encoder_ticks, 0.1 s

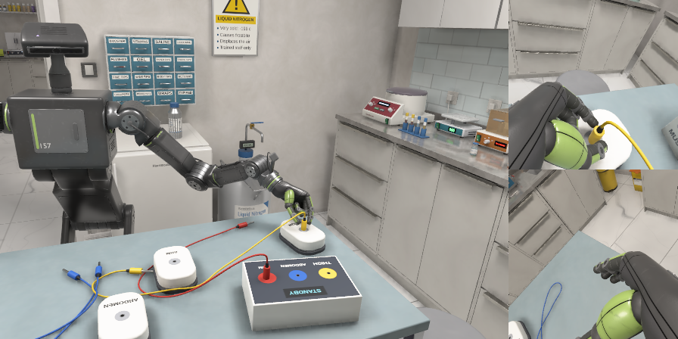R joints 104 55 -63 123 -104 90 -42, 468 -153 366, 43 69 -58, 66 -68 -32, 96, tips 15 -12 123, 21 106 124, 4 106 125, -13 107 122, -28 104 102. L joints -7 43 49 90 25 -59 80, 381 740 74, 78 6 -63, 12 -99 7, 9, tips 15 -31 124, 15 -66 126, 7 -45 63, -10 -43 56, -22 -42 51. Torso joints 409. Base. Camera 1371 429 608, -93 15 -35, 15 99 3
3227,2676,1332,3444,868,3077,1568,96,15,-12,123,21,106,124,4,106,125,-13,107,122,-28,104,102,1968,2532,2605,3068,2328,1382,2953,9,15,-31,124,15,-66,126,7,-45,63,-10,-43,56,-22,-42,51,409,0,0,2048

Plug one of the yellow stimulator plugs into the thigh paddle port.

3227,2675,1332,3444,868,3077,1569,96,15,-12,123,21,106,124,4,106,125,-13,107,122,-28,104,102,1944,2525,2636,3130,2341,1336,2954,18,16,-25,124,15,-69,126,7,-44,69,-10,-41,63,-21,-39,57,409,0,0,2048
